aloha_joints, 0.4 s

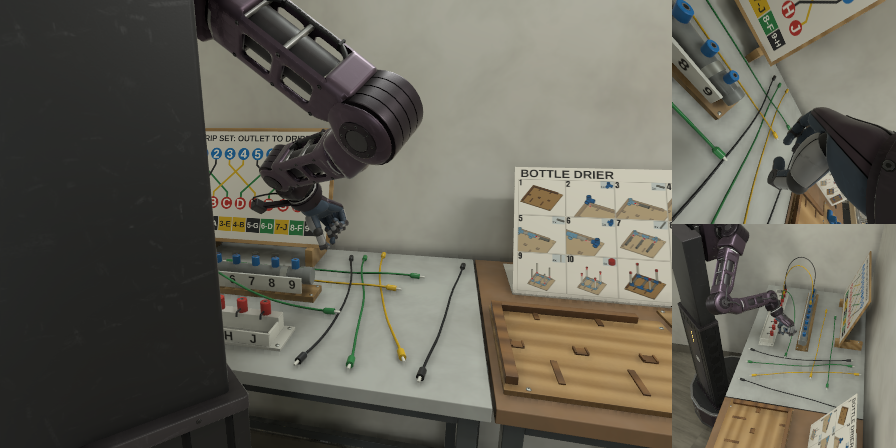R joints -53 31 18 125 -10 -74 60, 146 -433 146, -29 -24 -93, 64 -77 0, 11, tips 15 23 91, 14 56 92, 5 36 62, -8 34 56, -18 33 50. Torso joints 871. Base. Camera -543 -3 420, 81 -52 -27, -54 -84 -1
[-0.923, 0.544, 0.307, 2.186, -0.171, -1.292, 1.041, 0.13, 0.015, 0.023, 0.091, 0.014, 0.056, 0.092, 0.005, 0.036, 0.062, -0.008, 0.034, 0.056, -0.018, 0.033, 0.050, 0.871, 0.000, 0.000, 0.000]

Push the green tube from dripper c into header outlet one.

[-0.824, 0.489, 0.217, 1.988, -0.280, -1.167, 1.074, 0.13, 0.015, 0.023, 0.091, 0.014, 0.056, 0.092, 0.005, 0.036, 0.062, -0.008, 0.034, 0.056, -0.017, 0.032, 0.050, 0.871, 0.000, 0.000, 0.000]
